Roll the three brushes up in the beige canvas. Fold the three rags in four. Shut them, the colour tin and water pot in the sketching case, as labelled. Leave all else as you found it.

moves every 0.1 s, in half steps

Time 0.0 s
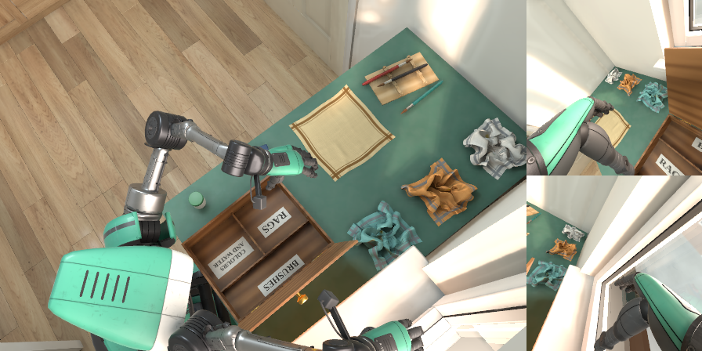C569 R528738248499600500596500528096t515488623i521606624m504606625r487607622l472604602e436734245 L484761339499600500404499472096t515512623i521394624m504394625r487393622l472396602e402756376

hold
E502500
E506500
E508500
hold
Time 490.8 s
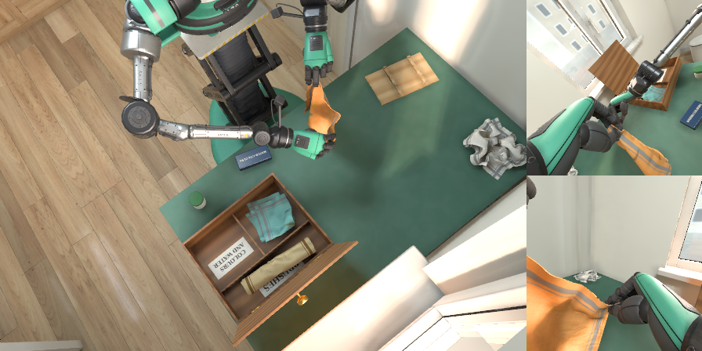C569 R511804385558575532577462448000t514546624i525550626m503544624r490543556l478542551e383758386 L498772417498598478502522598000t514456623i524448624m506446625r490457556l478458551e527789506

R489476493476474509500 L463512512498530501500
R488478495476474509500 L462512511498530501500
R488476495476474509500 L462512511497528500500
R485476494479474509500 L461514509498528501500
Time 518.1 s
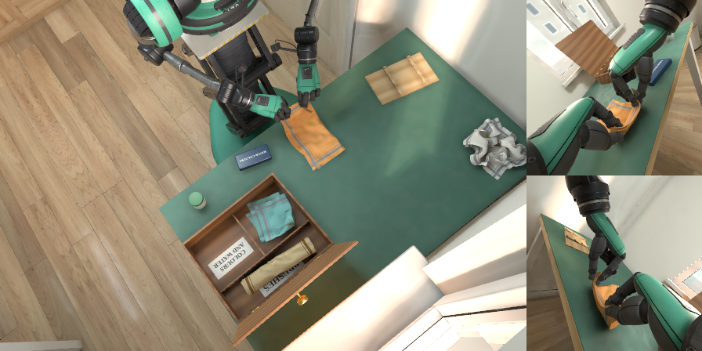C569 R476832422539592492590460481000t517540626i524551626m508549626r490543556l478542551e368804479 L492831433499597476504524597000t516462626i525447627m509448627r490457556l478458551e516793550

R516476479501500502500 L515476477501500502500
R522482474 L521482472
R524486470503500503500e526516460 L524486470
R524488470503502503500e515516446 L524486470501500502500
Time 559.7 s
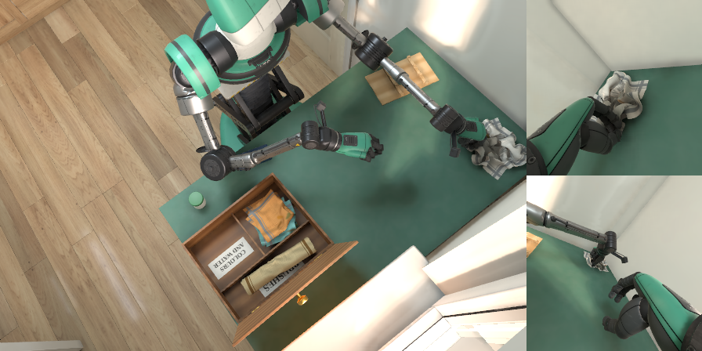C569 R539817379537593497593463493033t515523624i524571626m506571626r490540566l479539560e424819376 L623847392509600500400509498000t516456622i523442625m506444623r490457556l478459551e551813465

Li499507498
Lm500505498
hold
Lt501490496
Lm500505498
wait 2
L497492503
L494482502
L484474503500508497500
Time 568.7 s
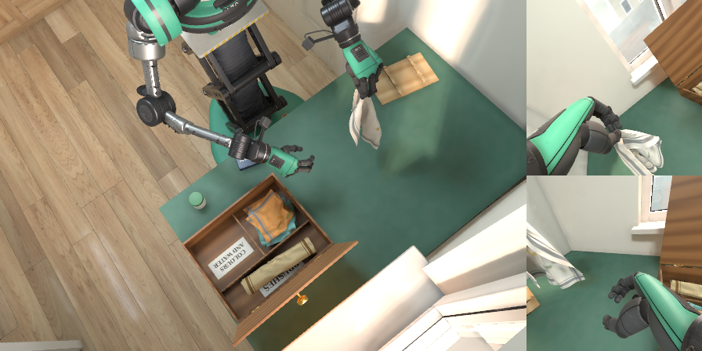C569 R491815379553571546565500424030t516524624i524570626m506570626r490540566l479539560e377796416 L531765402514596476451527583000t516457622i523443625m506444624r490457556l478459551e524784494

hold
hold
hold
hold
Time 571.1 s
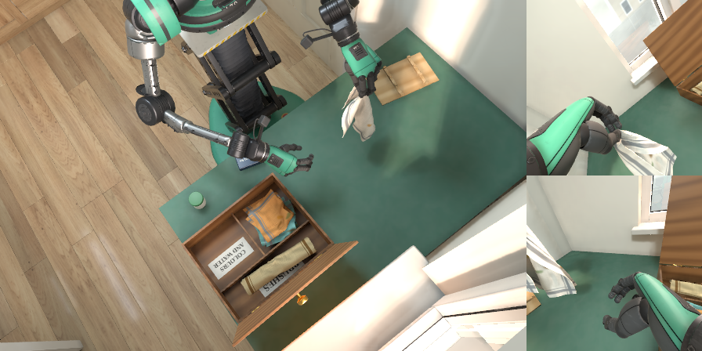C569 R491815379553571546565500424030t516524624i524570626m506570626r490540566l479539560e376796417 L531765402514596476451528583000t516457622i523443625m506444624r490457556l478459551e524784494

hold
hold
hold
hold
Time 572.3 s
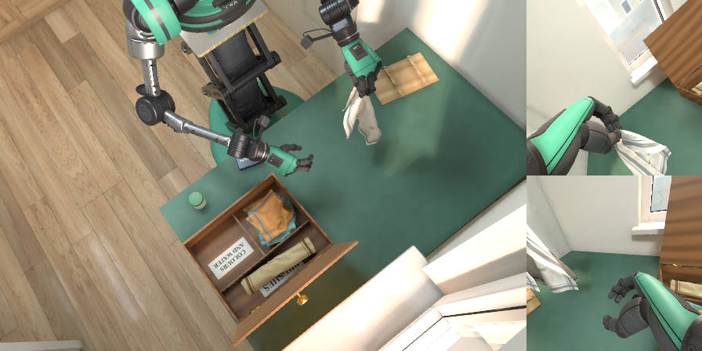C569 R491815379553571546565500424030t516524624i524570626m506570626r490540566l479539560e376796417 L531765402514596476451528583000t516457622i523443625m506444624r490457556l478459551e524784494

hold
hold
hold
hold
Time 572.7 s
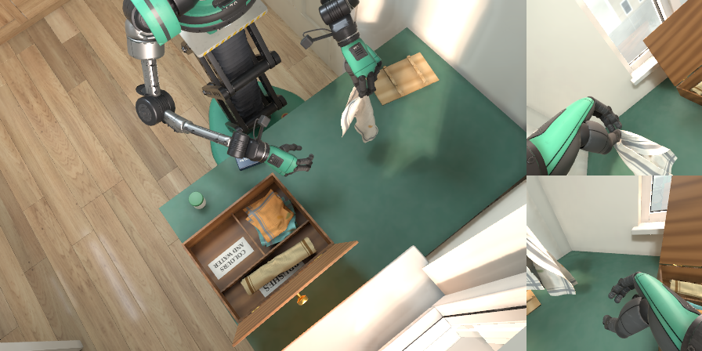C569 R491815379553571546565500424030t516524624i524570626m506570626r490540566l479539560e376796417 L531765402514596476451528583000t516457622i523443625m506444624r490457556l478459551e524784494

hold
hold
hold
hold
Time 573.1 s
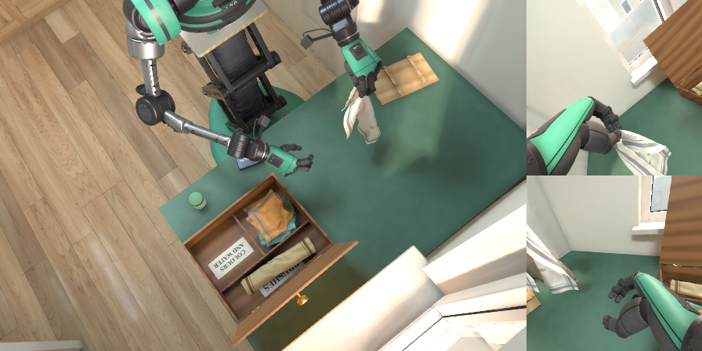C569 R491815379553571546565500424030t516524624i524570626m506570626r490540566l479539560e376796417 L531765402514596476451528583000t516457622i523443625m506444624r490457556l478459551e524784494

hold
hold
hold
hold
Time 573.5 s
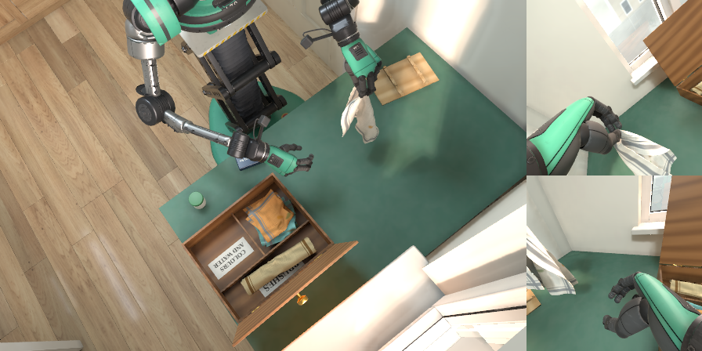C569 R491815379553571546565500424030t516524624i524570626m506570626r490540566l479539560e376796417 L531765402514596476451528583000t516457622i523443625m506444624r490457556l478459551e524784494

hold
hold
hold
hold
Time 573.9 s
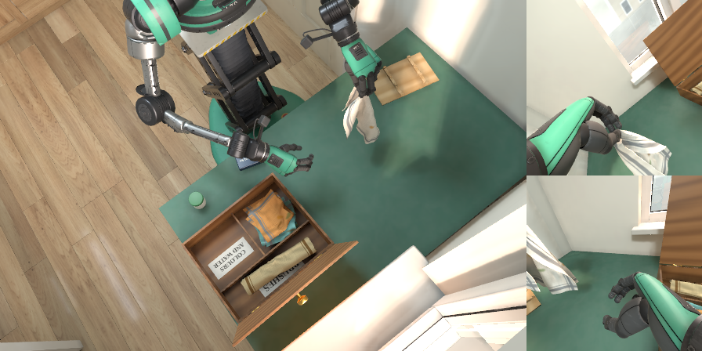C569 R491815379553571546565500424030t516524624i524570626m506570626r490540566l479539560e376796417 L531765402514596476451528583000t516457622i523443625m506444624r490457556l478459551e524784494

hold
hold
hold
hold
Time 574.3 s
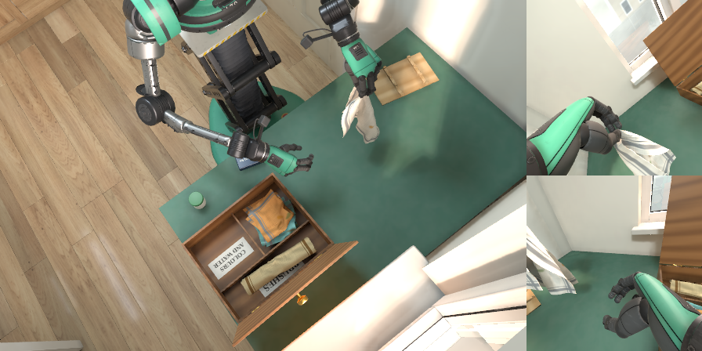C569 R491815379553571546565500424030t516524624i524570626m506570626r490540566l479539560e376796417 L531765402514596476451528583000t516457622i523443625m506444624r490457556l478459551e524784494

hold
hold
hold
hold
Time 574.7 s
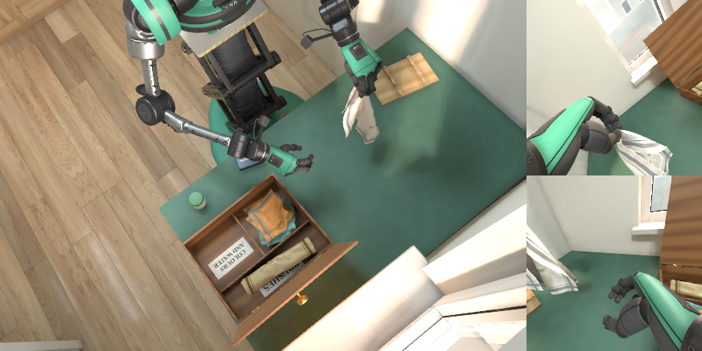C569 R491815379553571546565500424030t516524624i524570626m506570626r490540566l479539560e376796417 L531765402514596476451528583000t516457622i523443625m506444624r490457556l478459551e524784494

hold
hold
hold
hold
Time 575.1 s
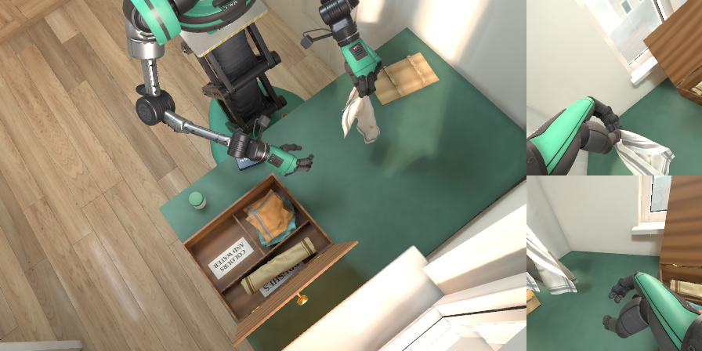C569 R491815379553571546565500424030t516524624i524570626m506570626r490540566l479539560e376796417 L531765402514596476451528583000t516457622i523443625m506444624r490457556l478459551e524784494

hold
R517490517507498499500
R535480536514498498500
R546476545517496499500
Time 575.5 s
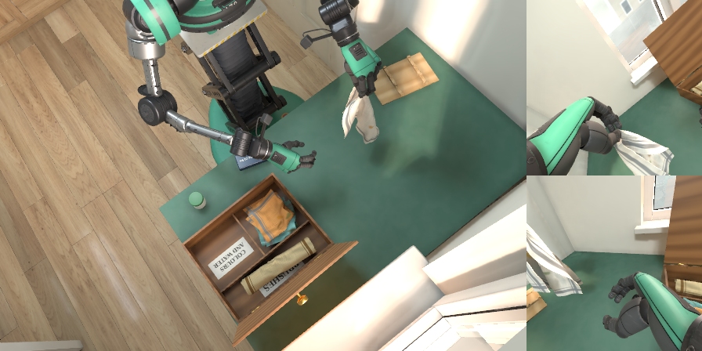C569 R494813383553568550566504425030t516524624i524570626m506570626r490540566l479539560e379797417 L531765402514596476451528583000t516457622i523443625m506444624r490457556l478459551e524784494

R547476544516496497500
R546480542516496497500
R546482545517496499500
R546484545517496499500
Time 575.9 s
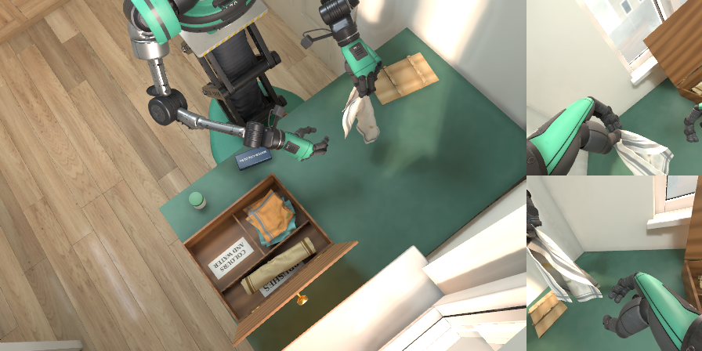C569 R504809392553561559568511428030t516524624i524570626m506570626r490540566l479539560e387797417 L531765402514596476451528583000t516457622i523443625m506444624r490457556l478459551e524784494

R549486545517496499500
R549488542516496497500
R547492544516496497500
R538496536
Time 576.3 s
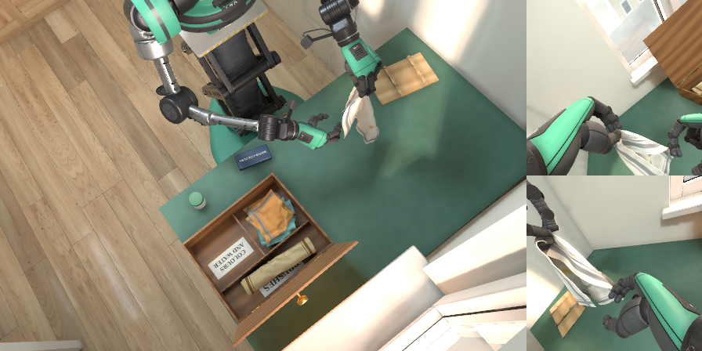C569 R514806401552552568571518432030t516524624i524570626m506570626r490540566l479539560e396798419 L531765402514596476451528583000t516457622i523443625m506444624r490457556l478459551e524784494

R529498528
R523498525
R522498526e510496497
R522498523e507492489
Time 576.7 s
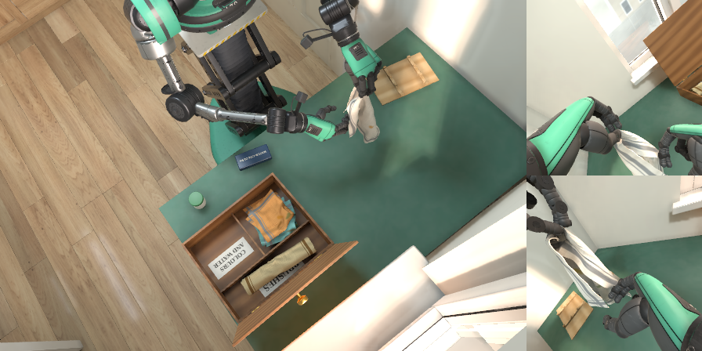C569 R519805407552551569571519432030t516524624i524570626m506570626r490540566l479539560e400798420 L531765402514596476451528583000t516457622i523443625m506444624r490457556l478459551e524784494

R520500520e507492489
R518500519e508494494
R515498518e508494494
R510498512e503496495
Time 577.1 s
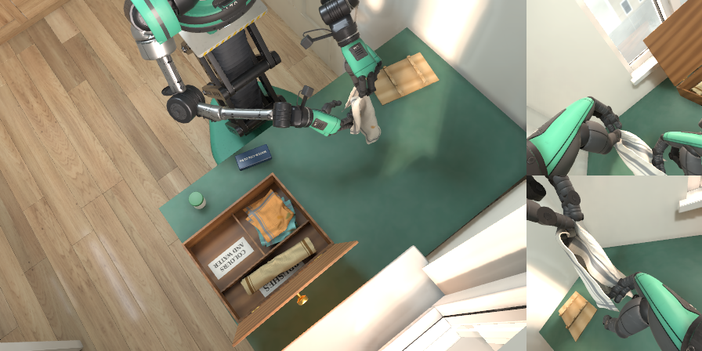C569 R523806411552551568571519432030t516524624i524570626m506570626r490540566l479539560e401796418 L531765402514596476451528583000t516457622i523443625m506444624r490457556l478459551e524784494

hold
hold
hold
hold
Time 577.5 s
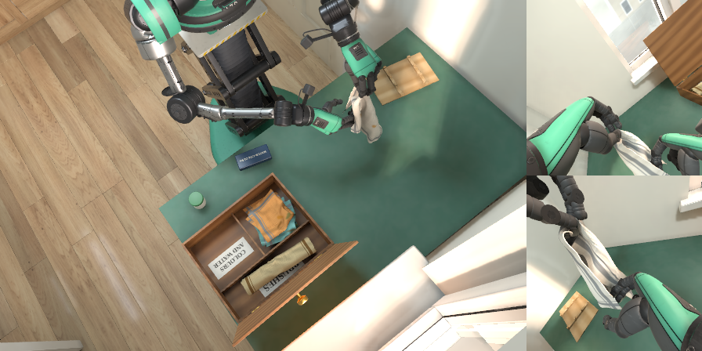C569 R524806412552551568571519432030t516524624i524570626m506570626r490540566l479539560e401796418 L531765402514596476451528583000t516457622i523443625m506444624r490457556l478459551e524784494

hold
hold
hold
hold
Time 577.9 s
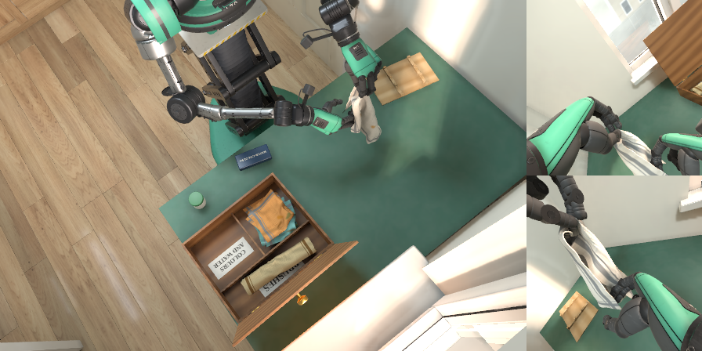C569 R524806412552551568571519432030t516524624i524570626m506570626r490540566l479539560e401796418 L531765402514596476451528583000t516457622i523443625m506444624r490457556l478459551e524784494

hold
hold
hold
hold
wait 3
